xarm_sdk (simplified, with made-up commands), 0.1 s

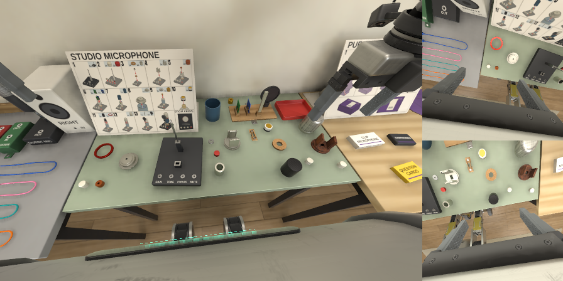R 298 -300 273, 0 0 -100, 2 -100 0, 110. L 382 389 302, 0 0 -100, -2 -100 0, 110. Base. Head -6 55. Camera 111 -7 476, 57 -6 -82, -10 -99 0
right.set_servo_cartesian([297.7, -299.9, 273.1, -180.0, -0.1, 1.4])
right.set_gripper_position(850)
left.set_servo_cartesian([382.2, 389.0, 301.8, -180.0, 0.0, -1.3])
left.set_gripper_position(850)
base.move(0.0, 0.0, 0.0)
head.move(-6.0, 55.0)

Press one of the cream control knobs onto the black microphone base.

right.set_servo_cartesian([312.8, -318.6, 235.1, -180.0, -0.1, 7.4])
left.set_servo_cartesian([371.2, 390.2, 264.8, -180.0, 0.0, -7.3])
